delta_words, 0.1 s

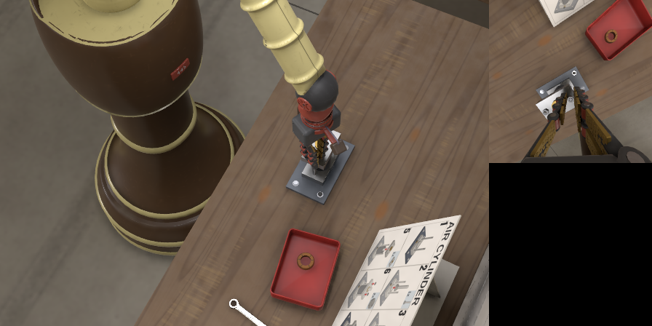R 33 1624 793, 0 100 0, -83 -1 -56, 15. Camera 1767, -7 90 43, 100 8 0

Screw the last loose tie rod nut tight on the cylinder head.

R left 2 down 1 cw 17 close 5
